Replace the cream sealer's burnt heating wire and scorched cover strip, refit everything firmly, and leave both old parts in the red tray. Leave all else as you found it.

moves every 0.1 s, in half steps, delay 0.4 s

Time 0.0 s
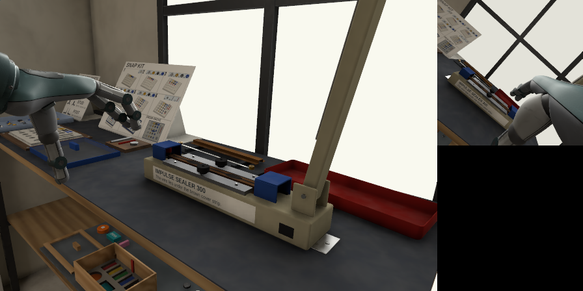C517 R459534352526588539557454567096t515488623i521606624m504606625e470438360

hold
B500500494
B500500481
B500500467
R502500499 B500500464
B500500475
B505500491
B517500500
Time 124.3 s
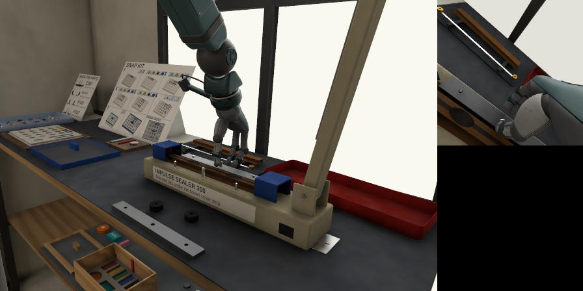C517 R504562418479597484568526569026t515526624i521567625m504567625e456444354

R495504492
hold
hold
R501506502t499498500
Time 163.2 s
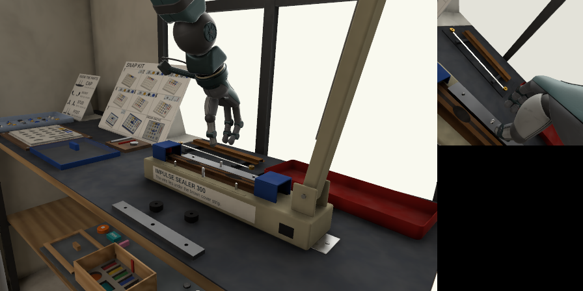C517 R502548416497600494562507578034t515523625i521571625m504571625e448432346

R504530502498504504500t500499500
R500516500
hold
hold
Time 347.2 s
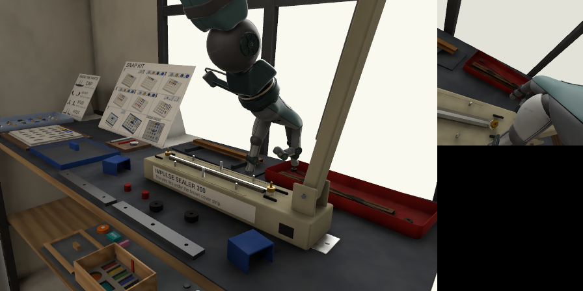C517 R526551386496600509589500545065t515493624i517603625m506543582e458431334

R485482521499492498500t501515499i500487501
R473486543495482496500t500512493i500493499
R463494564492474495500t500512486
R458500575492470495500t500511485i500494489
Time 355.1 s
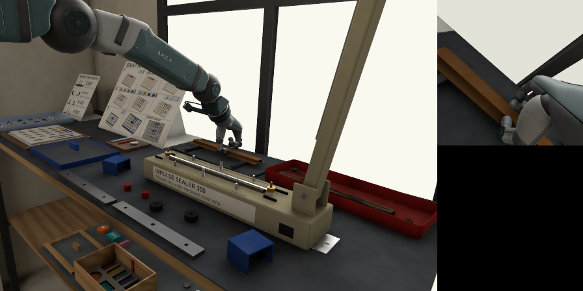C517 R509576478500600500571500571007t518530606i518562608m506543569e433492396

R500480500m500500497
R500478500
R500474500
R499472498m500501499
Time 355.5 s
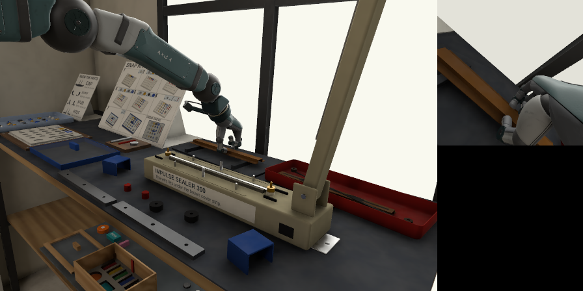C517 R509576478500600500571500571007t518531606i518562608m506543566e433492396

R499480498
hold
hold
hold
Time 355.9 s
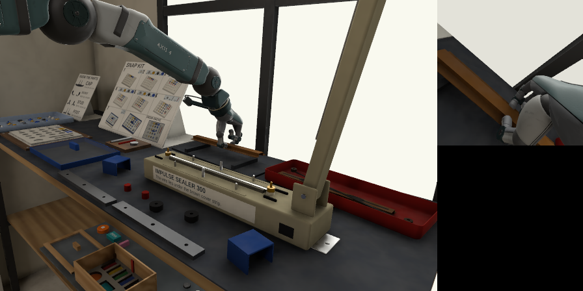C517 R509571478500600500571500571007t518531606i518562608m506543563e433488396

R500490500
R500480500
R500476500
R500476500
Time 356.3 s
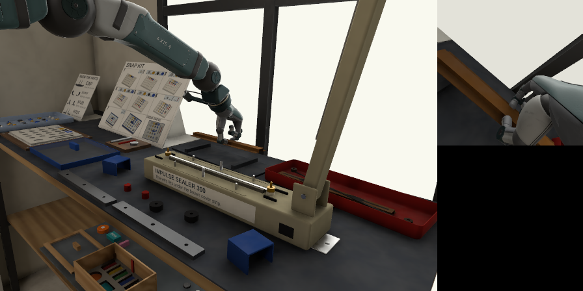C517 R509569478500600500571500571007t518531606i518562608m506544563e433486396

R500478500
R500476500
R500476500
R500476500
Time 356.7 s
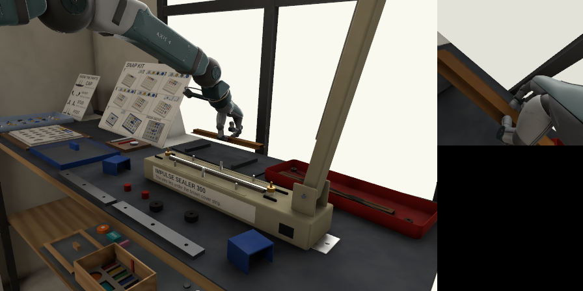C517 R509566478500600500571500571007t518531606i518562608m506544563e432483396

R500476500
R500478500
R497488499
hold
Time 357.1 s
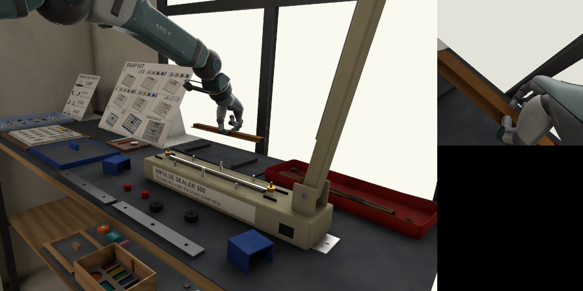C517 R509561478500600500571500571007t518531606i518562608m506544563e432480395

R500500500
hold
hold
B493500500
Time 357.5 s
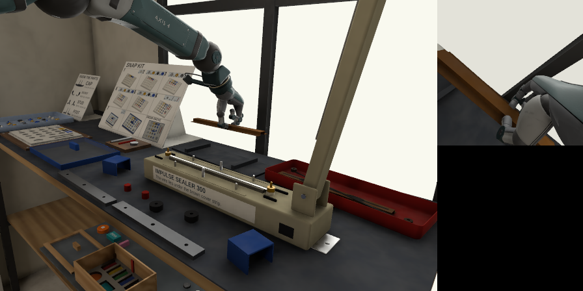C517 R509557478500600500571500571007t518531606i518562608m506544563e432478395

B480500500
B466500500
B454500500
B446500500
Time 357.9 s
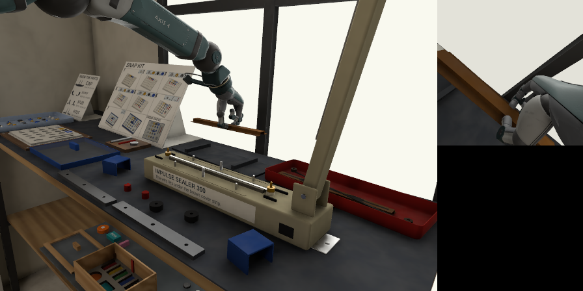C517 R509557478500600500571500571007t518531606i518562608m506544563e432478395

B440500500
B437500500
B437500501
B442500501
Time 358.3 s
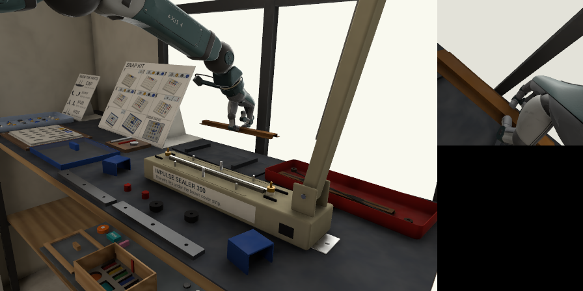C517 R519557469500600500571500571007t518531606i518562608m506544563e442478386

B451500500
B462500500
B474500500
B488500500
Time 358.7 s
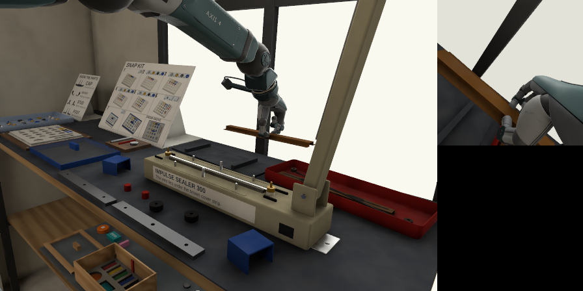C517 R536557454500600500571500571007t518531606i518562608m506544563e461478369

hold
hold
hold
hold
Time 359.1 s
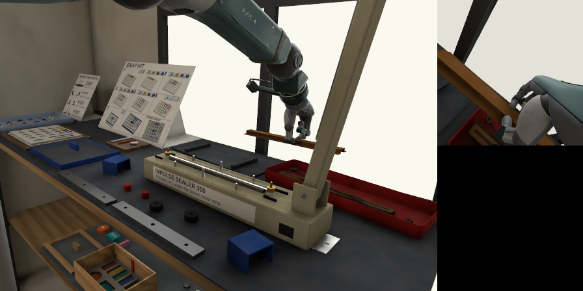C517 R551557441500600500570500571007t518531606i518562608m506544563e474478358

hold
hold
Rt501504498m500501500
hold
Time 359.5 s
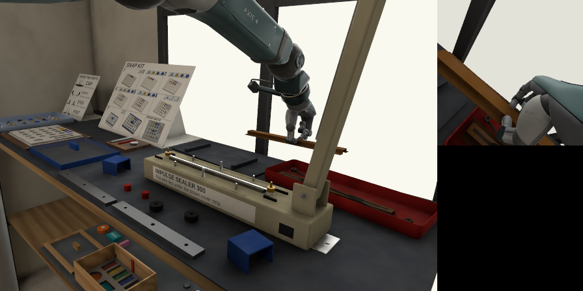C517 R551557441500600500570500571007t518531606i518562608m506544563e474478358

hold
R485500491
R468500480
R453498471
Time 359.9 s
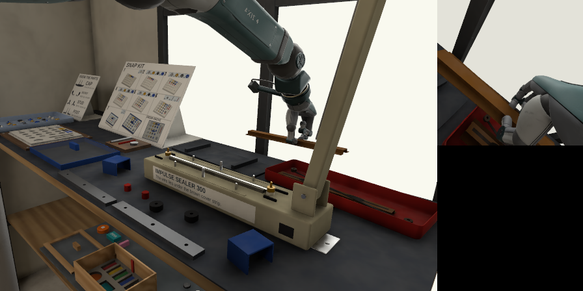C517 R551557441500600500570500571007t518531607i518562608m506545563e474478358

R444498465500498500500
R440498462
R437500462499498503500
R437500462
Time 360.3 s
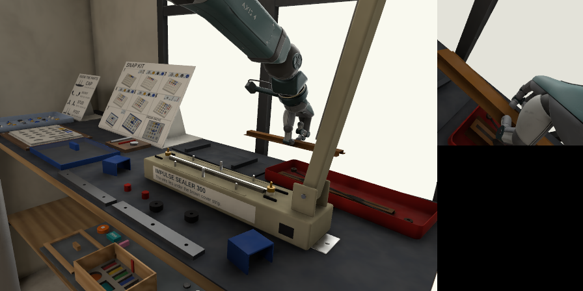C517 R549557440500600500570500571008t519531607i518562608m506545563e473472357

R437500462
R437500462500498500500
R437500462500498500500
R436500463499498503500
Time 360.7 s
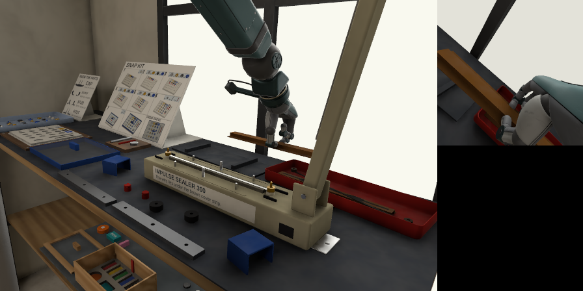C517 R536557431500600501569499572008t519531607i518562608m506545563e468456354

R436500463499498503500
R437500462498496501500
R437500462
R438500463499498503500
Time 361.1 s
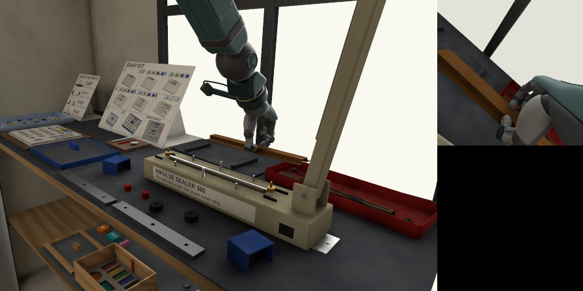C517 R523557423500600502568499573008t519531607i518562608m506545563e462445350

R443502467501498502500
R459510477
R475516487498498501500
R490512495
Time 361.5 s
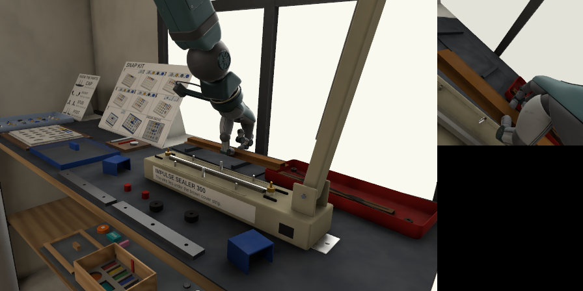C517 R509557415499600502567500574008t519531607i518562608m506545563e456437346

R497504499
hold
hold
R503500498499496498500
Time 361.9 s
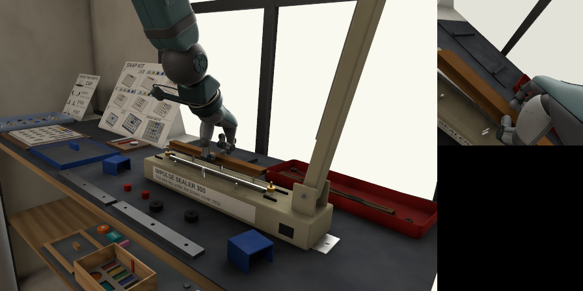C517 R500559409498600502566500575008t519531607i518562608m506545563e453434345

R506500494497494495500
R506506494498494497500
R503514498498496497500
R502520499
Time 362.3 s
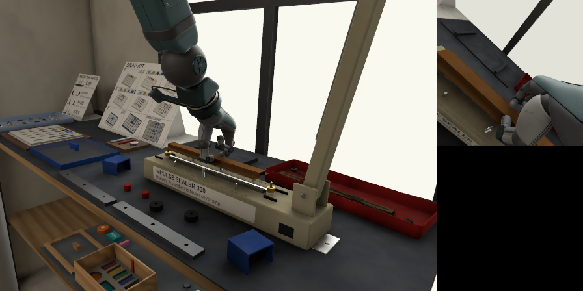C517 R500559409498600501566500575008t519531607i518562608m506545563e453434345

R500518500
R500512500
hold
hold
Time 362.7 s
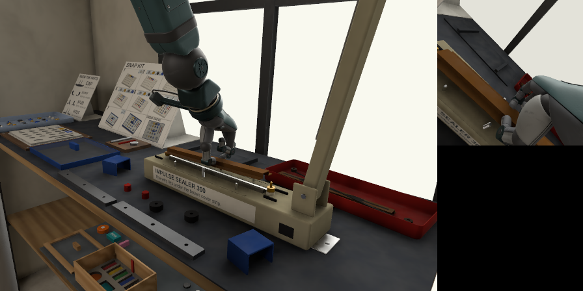C517 R501561408501600500563500578008t519531607i518562608m506545563e454435346

hold
R500502500
R500506500
R500508500
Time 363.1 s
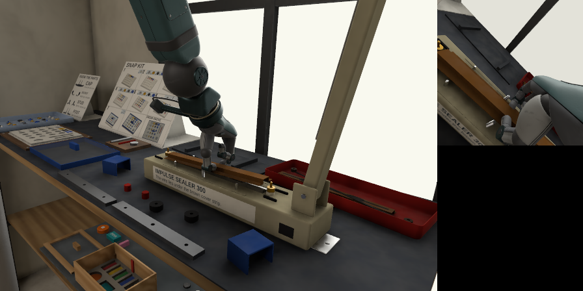C517 R501563408501600499563500578008t519531607i518562608m506545563e455437347

R500508500
R500508500
R500508500
hold
hold
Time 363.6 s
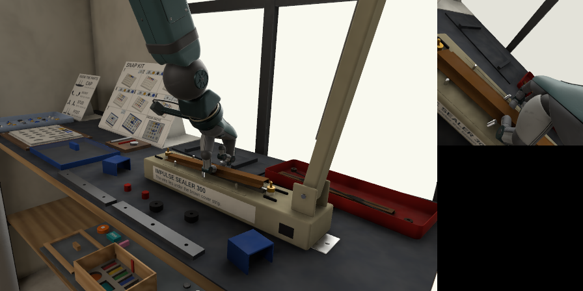C517 R501565408501600499563500578008t519531607i518562608m506545563e456437347

hold
Rt499502499i500496498
Rt499500500i500499500
Rt500498500i500502500
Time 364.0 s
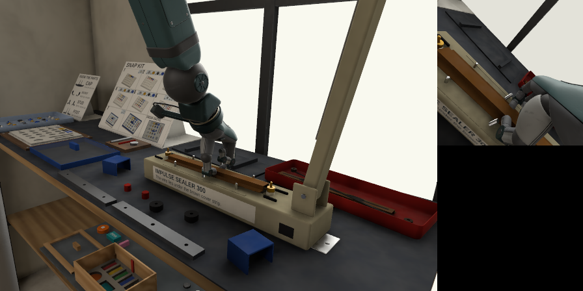C517 R501566408501600499563500578008t519531607i518562608m506545563e456438348

Rt500495501i500504500
Rt499492501i499508499m500499503
Rt499494500i499507499m500499506
Rt499498499i499504499
Rm500500506
Rm500500505
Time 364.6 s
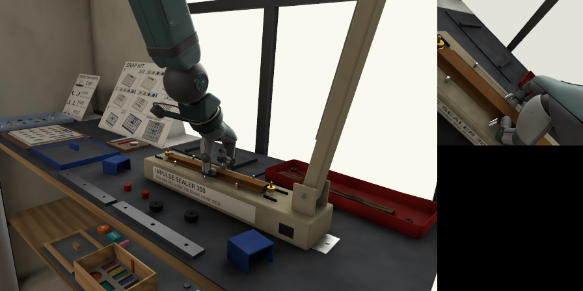C517 R501566408501600499563500578011t518528607i518564609m506545563e456438348

Rm500499505
hold
hold
R500490500
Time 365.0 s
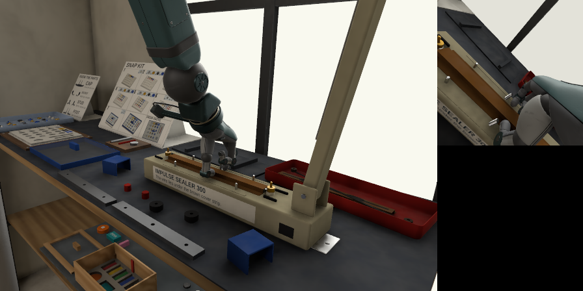C517 R501566408501600499563500578019t517523607i517570607m506544569e456438348

R500474500
R499462498
R499458498
R500468500
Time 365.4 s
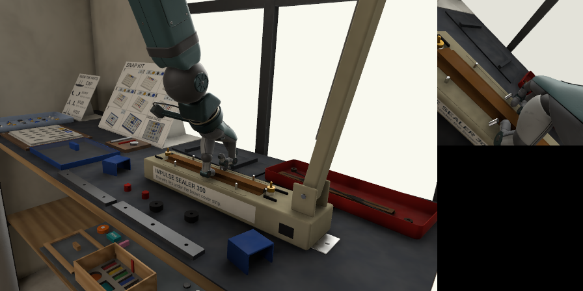C517 R501566408501600499563500578018t517524607i517570607m506543574e456438348

hold
hold
hold
R500486500
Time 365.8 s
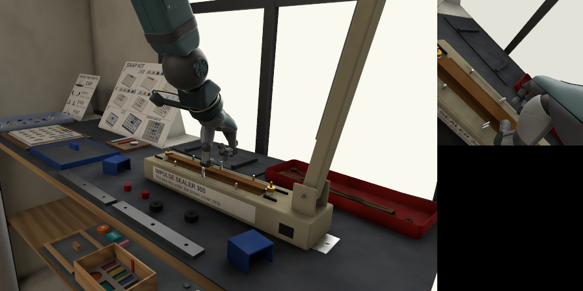C517 R501560408501600499563500578018t517524607i517570607m506543574e454434345

R500472500
R500468500
R500474500
R498484501
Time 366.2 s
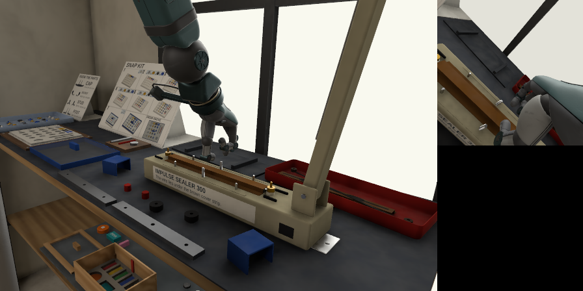C517 R501557408501600499563500578018t517524607i517570607m506543574e453433344

hold
hold
hold
Rt500500501i500501502
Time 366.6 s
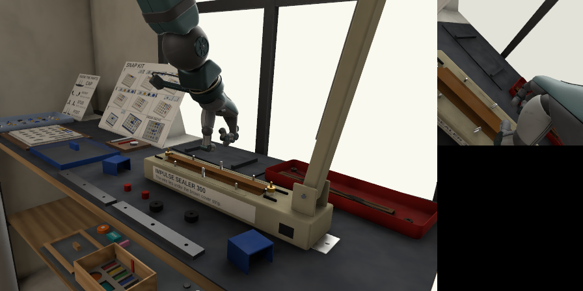C517 R501552408501600499563500578018t517524607i517570607m506543574e451430341

Rt500495509i498508511
Rt502482516i498521517
Rt499470516i499528514
Rt498470508i500523506
Rt498482501i501513500
Rt498492498i500506498
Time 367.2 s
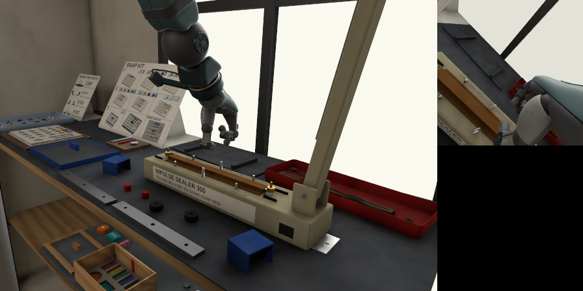C517 R501551408501600499562500578023t517521612i516575615m506543574e450430341

Rt499497499i500503499
hold
Rt499503501i500497501
R494494499t500516501i500487501
